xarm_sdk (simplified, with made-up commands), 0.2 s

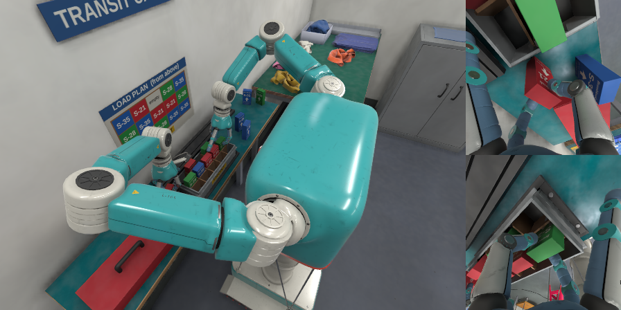R 388 -123 86, 2 20 -98, -100 0 -2, 24, tips 0 -19 124, 92 0 113, 0 18 124, -91 0 113. L 426 173 81, -5 16 -99, -96 -30 0, 20, tips 0 17 124, 96 0 109, 0 -17 124, -96 0 109. Base. Camera -2 472 744, 33 -60 -73, -88 -47 -2
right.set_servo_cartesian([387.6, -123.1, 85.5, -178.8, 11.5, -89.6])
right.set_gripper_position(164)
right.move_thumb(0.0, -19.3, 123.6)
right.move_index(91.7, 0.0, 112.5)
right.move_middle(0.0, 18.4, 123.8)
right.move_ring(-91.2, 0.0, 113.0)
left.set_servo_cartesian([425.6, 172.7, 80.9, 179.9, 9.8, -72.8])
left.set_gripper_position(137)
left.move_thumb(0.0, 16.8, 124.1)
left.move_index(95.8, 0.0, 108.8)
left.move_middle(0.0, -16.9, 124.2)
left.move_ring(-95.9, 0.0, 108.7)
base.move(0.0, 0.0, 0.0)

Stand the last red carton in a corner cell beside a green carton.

right.set_servo_cartesian([386.8, -124.4, 107.9, -178.8, 11.5, -89.6])
right.set_gripper_position(182)
right.move_thumb(0.0, -19.4, 123.5)
right.move_index(92.0, 0.0, 112.5)
right.move_middle(0.0, 20.5, 123.9)
right.move_ring(-91.9, 0.0, 112.5)
left.set_servo_cartesian([425.7, 173.1, 89.0, 179.9, 9.8, -72.8])
left.set_gripper_position(36)
left.move_thumb(0.0, 13.1, 121.9)
left.move_index(92.8, 0.0, 111.8)
left.move_middle(0.0, -10.0, 121.0)
left.move_ring(-92.4, 0.0, 111.7)
